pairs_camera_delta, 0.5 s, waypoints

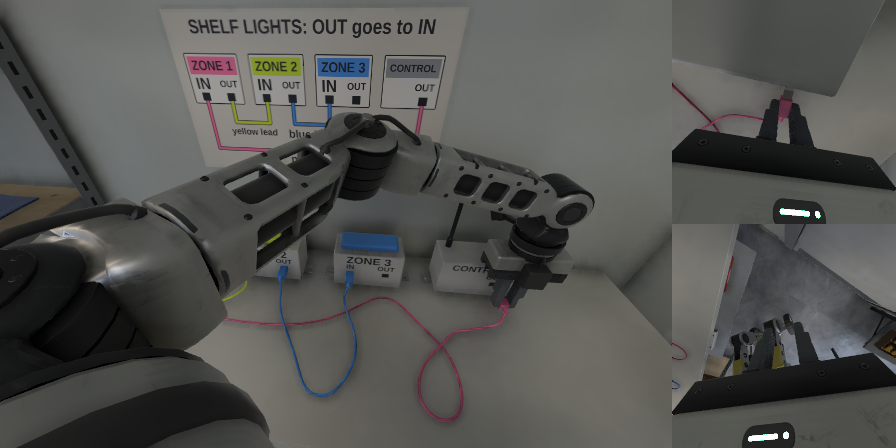R 418 290 121, 0 81 59, 58 48 -66, 28. L 306 137 499, 1 81 59, 99 5 -10, 15. Base. Head 44 36. Camera 451, 0 -81 -59

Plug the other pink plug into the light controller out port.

R: position x=+0 y=+0 z=+0 | L: position x=+0 y=-10 z=+15 grip=-8 | base forward=+0 left=+0 turn_left=+0.0 | head pan=-0.1 tilt=+0.0
